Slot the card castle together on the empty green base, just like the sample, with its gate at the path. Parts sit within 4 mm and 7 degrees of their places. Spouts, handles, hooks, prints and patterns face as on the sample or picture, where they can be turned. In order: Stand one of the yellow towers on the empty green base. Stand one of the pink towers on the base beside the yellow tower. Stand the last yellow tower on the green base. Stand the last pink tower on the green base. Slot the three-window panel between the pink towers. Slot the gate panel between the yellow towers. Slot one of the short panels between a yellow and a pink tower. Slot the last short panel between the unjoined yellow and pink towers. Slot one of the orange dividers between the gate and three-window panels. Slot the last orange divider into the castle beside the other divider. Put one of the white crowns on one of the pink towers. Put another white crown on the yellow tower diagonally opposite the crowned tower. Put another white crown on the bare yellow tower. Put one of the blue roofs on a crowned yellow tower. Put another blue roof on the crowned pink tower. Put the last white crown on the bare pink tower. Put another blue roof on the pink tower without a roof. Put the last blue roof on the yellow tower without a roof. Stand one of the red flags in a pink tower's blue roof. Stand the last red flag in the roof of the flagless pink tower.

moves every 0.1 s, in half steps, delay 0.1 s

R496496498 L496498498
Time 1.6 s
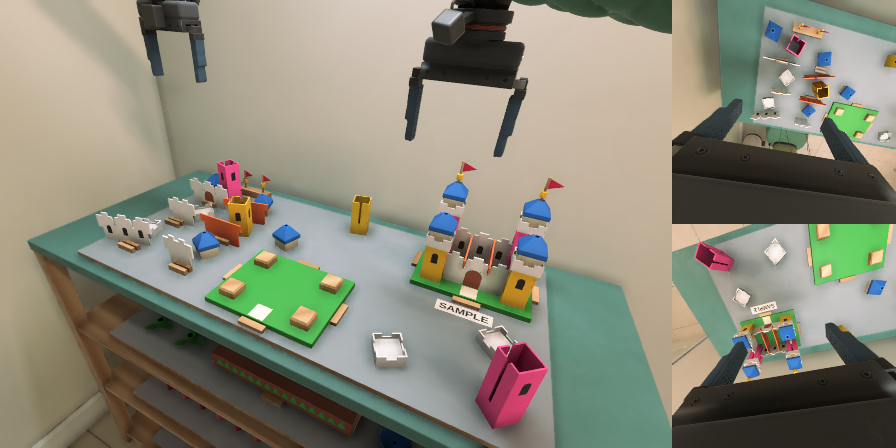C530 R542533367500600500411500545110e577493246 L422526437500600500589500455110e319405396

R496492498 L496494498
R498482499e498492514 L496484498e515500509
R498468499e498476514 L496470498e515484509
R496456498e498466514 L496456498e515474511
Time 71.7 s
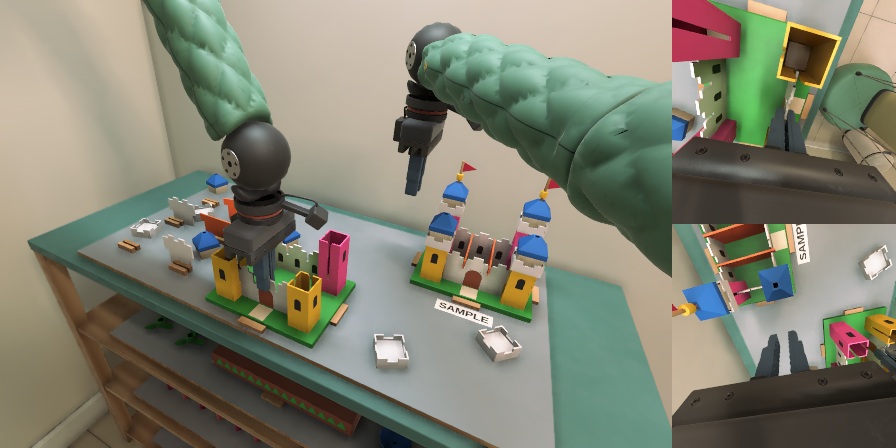C530 R537562391500600500456500410014e550511264 L476591357501600500456500410002e410434393

hold
L496498498500500500513e490524507
Le484532510
L496496498e482534516
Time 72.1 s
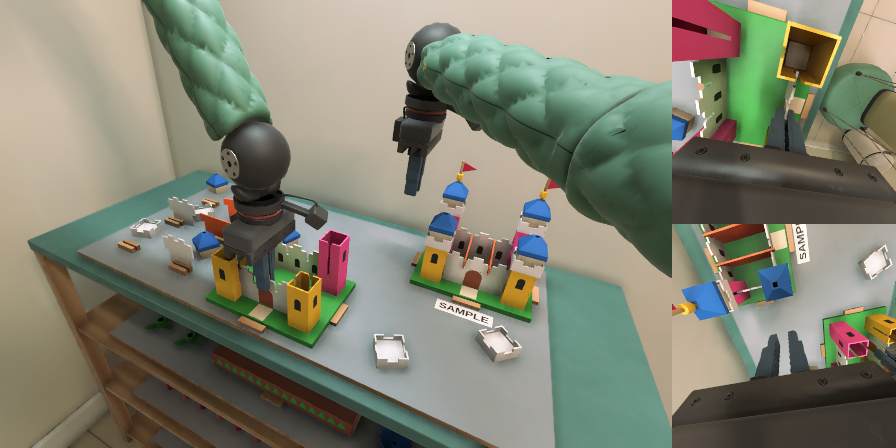C530 R537562391500600500456500410014e550512264 L476591357501600500456500410002e409435394

Le482532511
Le479534512
R496494498 L499494497e476536513
R496484498 L499482497e467534518
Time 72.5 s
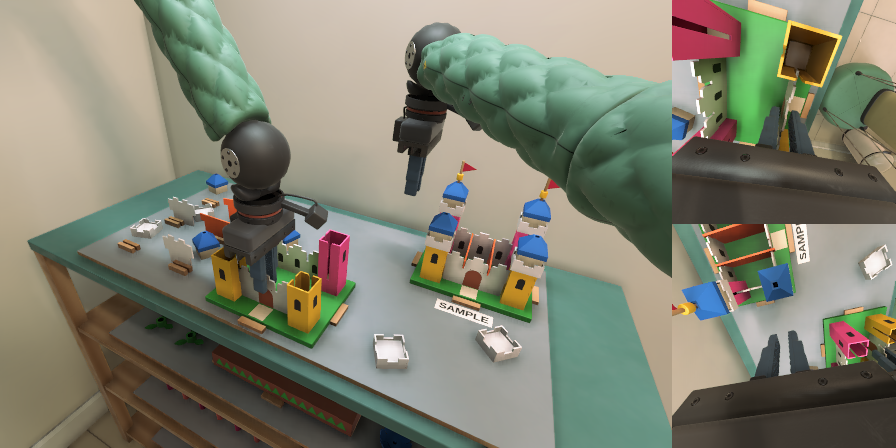C530 R537562391500600500456500410014e550512264 L476591357500600500456500410015e405438396

R489472499 L497466501e459528521
R463466498 L490448507e440524529
R433466497 L478434518e424518535
R400484493 L453442544e412502538
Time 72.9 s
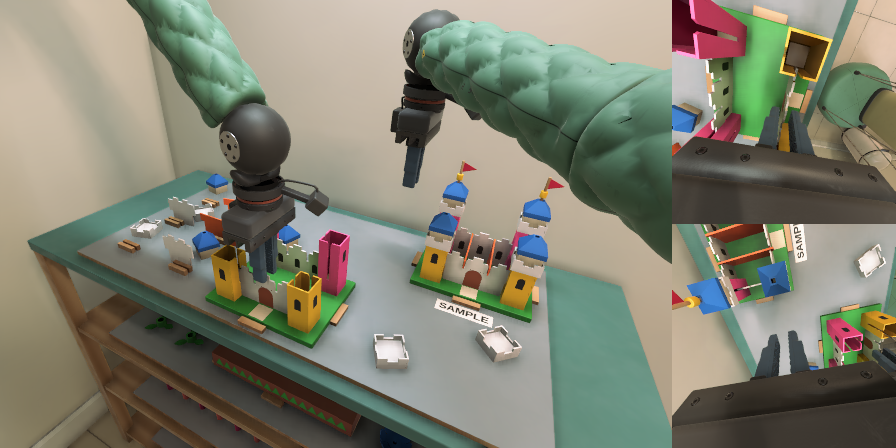C530 R534557391500600500456500410014e550510265 L476584358500600500456500410015e395441402

R380496492e483516518 L431454572500498500500e411478535
R371508493e459536531 L419470588500496500500e409476530
R370516494 L413480596500496500500e405482528
R368524494 L410490599500496500500e403486523
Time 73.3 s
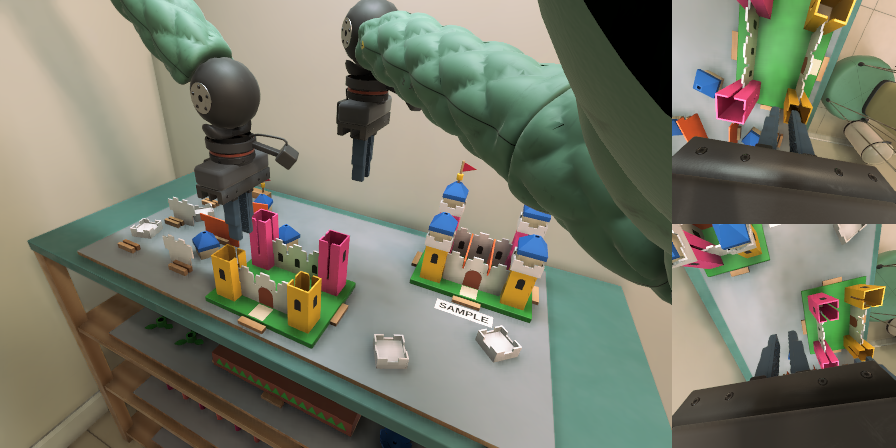C530 R510556389501600501456501410014e545516268 L463574372501600501457501410015e374437410

R371524493e470522526 L409496601500496500500e406492518
R372526491e445542538 L410500599e407500514
R375524492 L411502595499498502500e416502509
R374530492 L412504594500496500500e396532509
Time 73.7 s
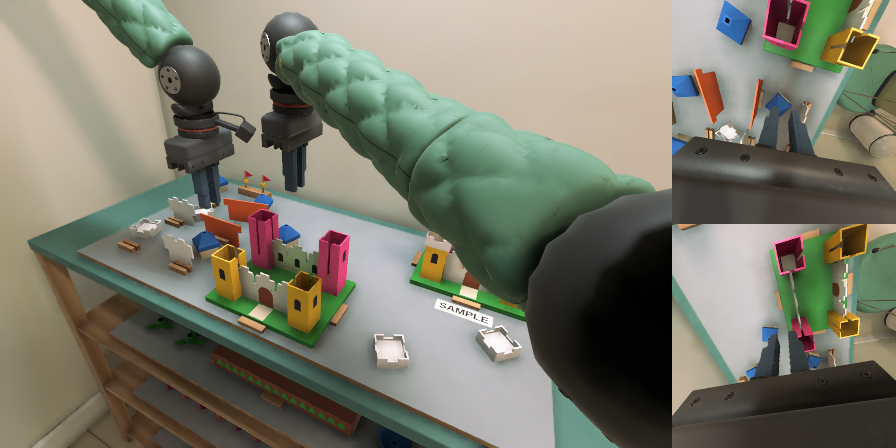C530 R481562388500600501456501410014e535525274 L443574394501600500459500409015e351432414

R379528494 L416506591e371576502
R380532492 L421514584502498501500e377594493
R380536492 L428520574502496501500e418568490
R511494501 L498498499500500500500 B500500501
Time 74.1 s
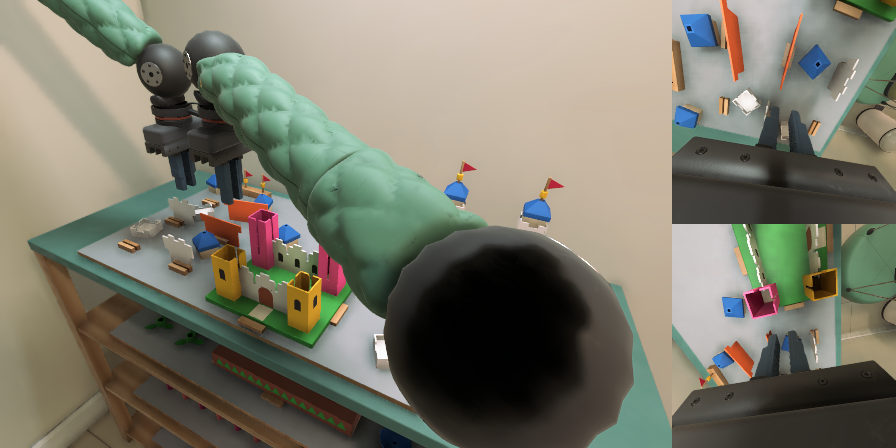C530 R454569386500600500456500410014e520533280 L426575414501600500461500408015e326442415

L498500508
R537488502
L500504509
hold
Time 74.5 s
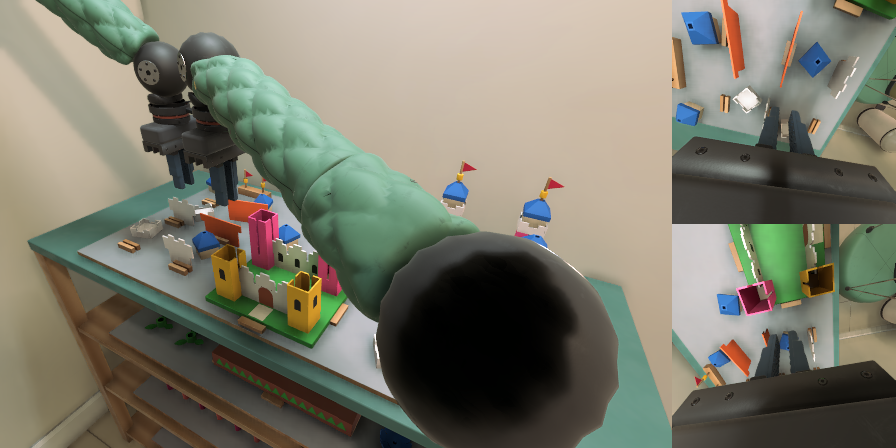C530 R455569386500600500457500410014e521533281 L425574413500600501461501408015e325441414

hold
R507490494 L506492501e509518500
R518482491 L515484505e501532498
R527472484 L529470514e513522500
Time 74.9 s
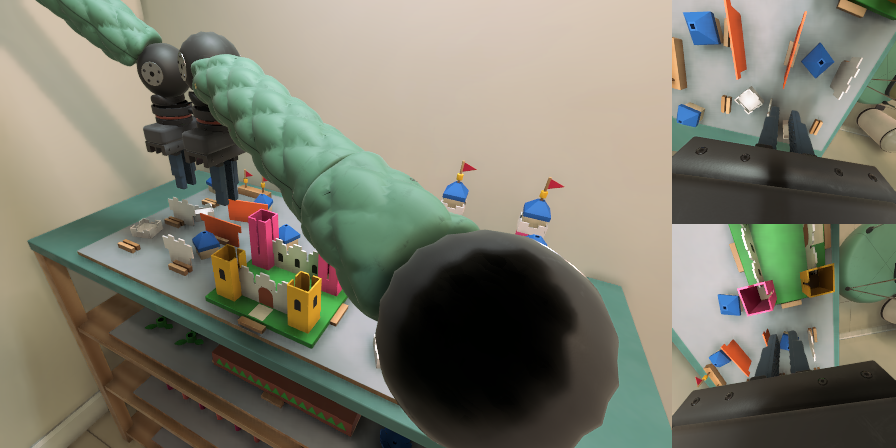C530 R456568386500600500456500410014e521532280 L427574414500600500461500408015e325442414

R494498499 L496498500
hold
hold
hold
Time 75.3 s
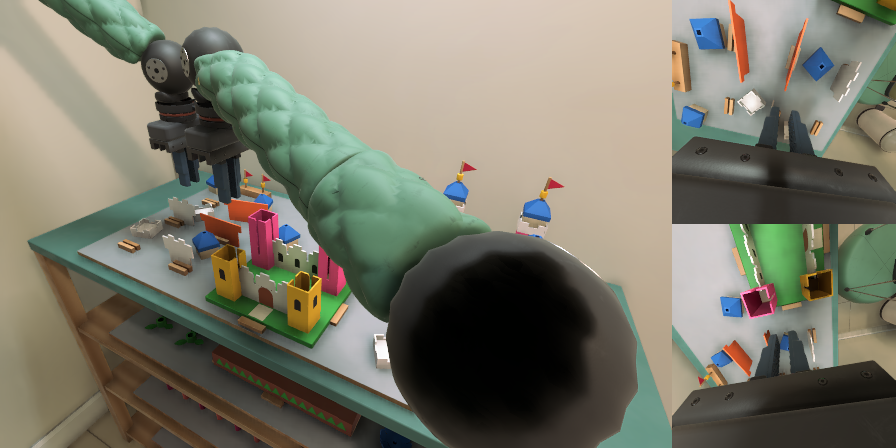C530 R457567386500600500457500410014e522532280 L428574415500600500461500408015e325443414

hold
hold
B500494500
B500482500
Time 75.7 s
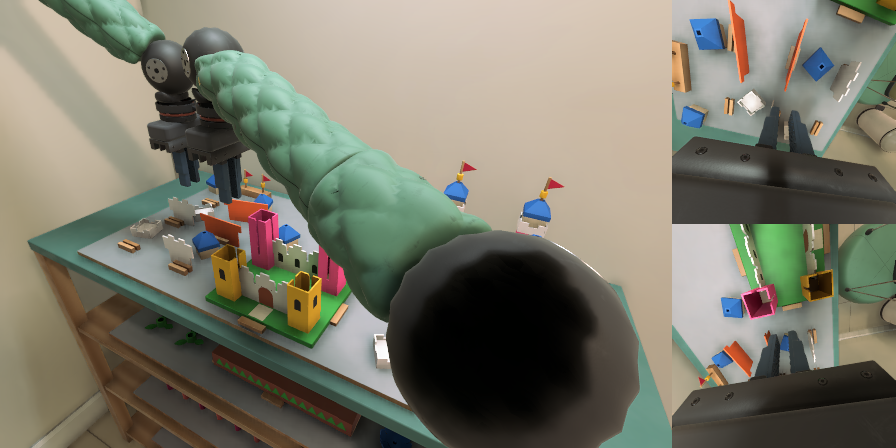C530 R457567386500600500456500410014e522532280 L428574415500600500461500408015e325443414

B500468500
B500458500
B500453500
B501453501
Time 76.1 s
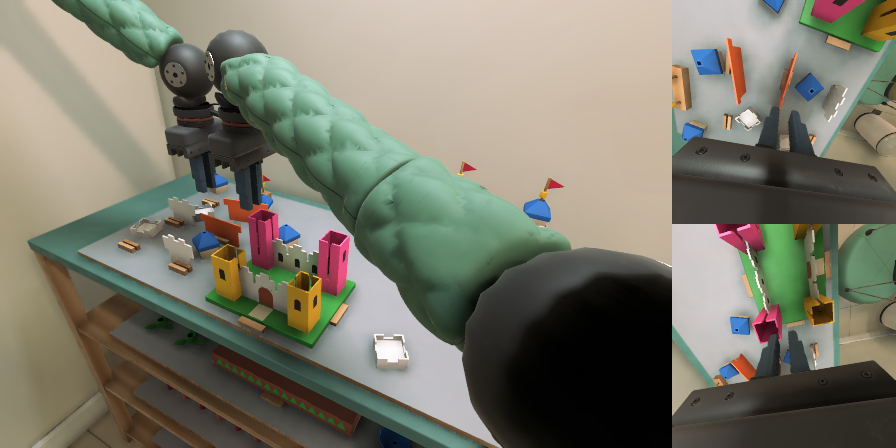C530 R467567381501600500456500410014e534532273 L438574410501600500461500408015e337443409

B500459500
B500472500
B500487499
hold
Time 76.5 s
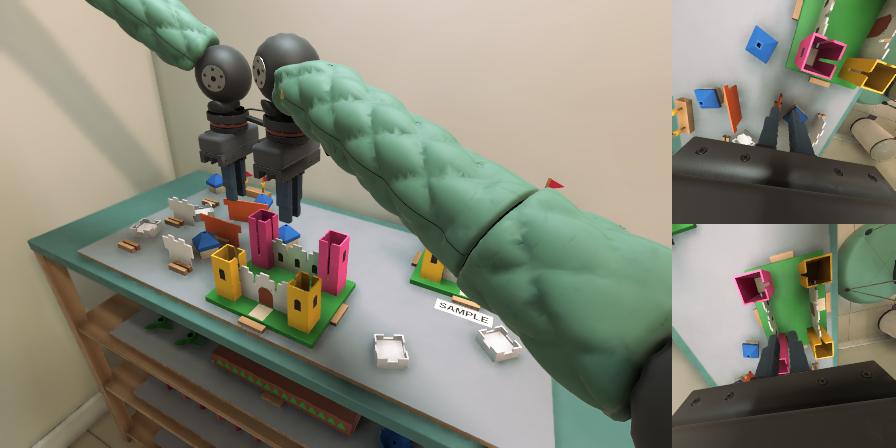C530 R485567371499600501457500410014e549532267 L456573400500600500461500408015e351443401

hold
hold
hold
hold
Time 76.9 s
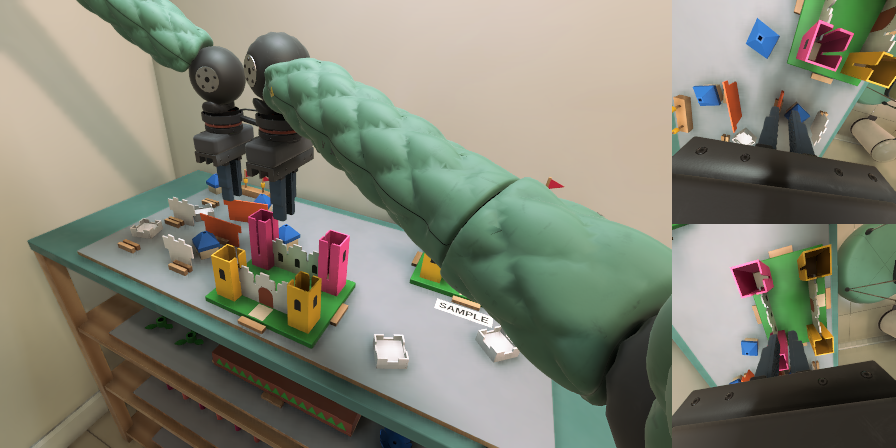C530 R482567373501600500456500410014e549532266 L453574402501600500461500408015e351443401

hold
R501498498
hold
hold
